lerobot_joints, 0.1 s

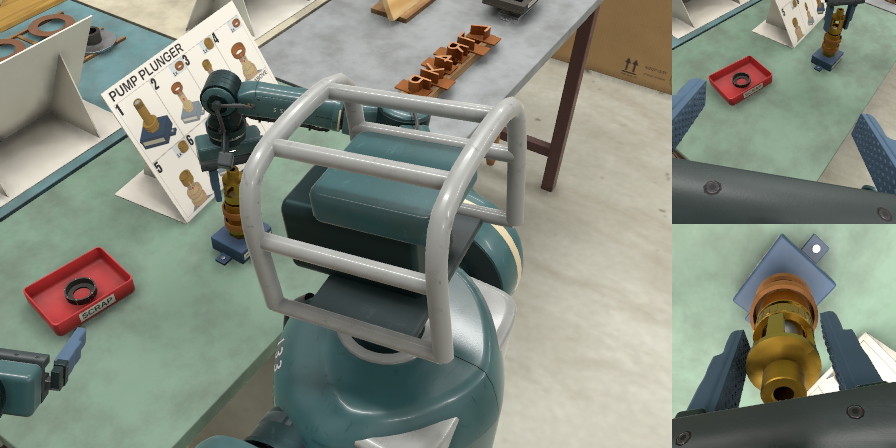R joints 81 51 -74 79 -97 97 -114, 532 -340 137, -1 1 -100, 64 77 0, 53. L joints 40 53 4 132 -81 79 -8, 388 181 375, 49 -77 -40, -87 -48 -15, 110. Torso joints 414. Base. Camera -194 427 1027, 40 -61 -69, -84 -54 -1
{"right_j1.pos": 80.7, "right_j2.pos": 51.0, "right_j3.pos": -74.2, "right_j4.pos": 78.7, "right_j5.pos": -96.5, "right_j6.pos": 97.3, "right_j7.pos": -113.8, "right_grip.pos": 48, "left_j1.pos": 40.1, "left_j2.pos": 53.1, "left_j3.pos": 4.2, "left_j4.pos": 131.5, "left_j5.pos": -81.3, "left_j6.pos": 78.9, "left_j7.pos": -8.0, "left_grip.pos": 100, "t1.pos": 414.2, "forward.pos": 0.0, "left.pos": 0.0, "turn_left.pos": 0.0}

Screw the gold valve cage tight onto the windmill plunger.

{"right_j1.pos": 81.0, "right_j2.pos": 50.9, "right_j3.pos": -74.7, "right_j4.pos": 78.5, "right_j5.pos": -96.3, "right_j6.pos": 97.0, "right_j7.pos": -141.3, "right_grip.pos": 48, "left_j1.pos": 40.1, "left_j2.pos": 53.1, "left_j3.pos": 4.2, "left_j4.pos": 131.5, "left_j5.pos": -81.3, "left_j6.pos": 78.9, "left_j7.pos": -7.9, "left_grip.pos": 100, "t1.pos": 414.2, "forward.pos": -0.2, "left.pos": -0.1, "turn_left.pos": 0.0}
